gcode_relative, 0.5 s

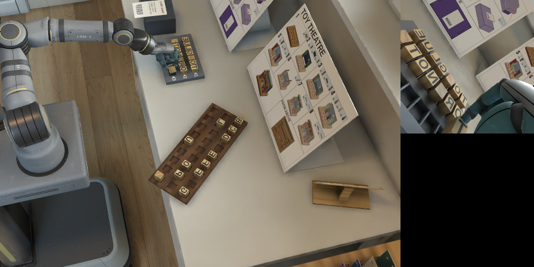R 501 229 50, 18 -19 -96, 98 1 19, 9, tips 13 24 104, 13 54 105, 6 37 53. Base. Camera 290 -796 1255, 16 52 -84, 97 -26 3

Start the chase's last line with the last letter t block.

G91 G1 X-0.2 Y-0.2 Z-11.2 A5.0 B4.0 C0.2 S0.0
